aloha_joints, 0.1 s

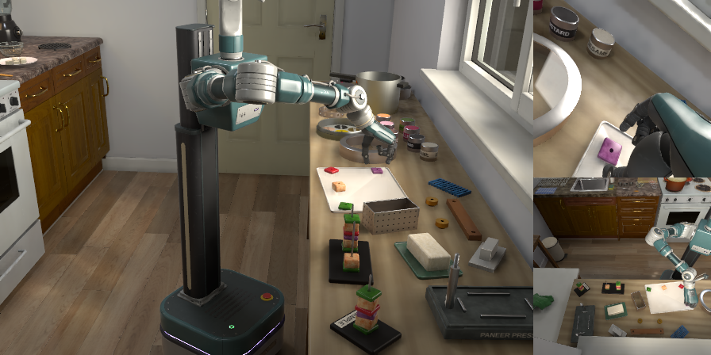R joints 109 27 -111 104 80 -42 49, 535 75 904, -7 8 -99, 79 61 0, 30, tips 15 15 124, 15 78 126, 6 43 74, -10 40 66, -21 39 60. Torso joints 587. Base. Camera 1142 -1424 1500, -51 77 -38, 83 56 1
[1.898, 0.473, -1.944, 1.814, 1.404, -0.738, 0.854, 0.32, 0.015, 0.015, 0.124, 0.015, 0.078, 0.126, 0.006, 0.043, 0.074, -0.010, 0.040, 0.066, -0.021, 0.039, 0.060, 0.587, 0.000, 0.000, 0.000]

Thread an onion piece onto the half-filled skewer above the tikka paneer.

[1.886, 0.474, -1.949, 1.816, 1.384, -0.731, 0.865, 0.31, 0.015, 0.015, 0.125, 0.015, 0.078, 0.126, 0.006, 0.044, 0.073, -0.010, 0.040, 0.066, -0.021, 0.040, 0.059, 0.587, 0.000, 0.000, 0.000]
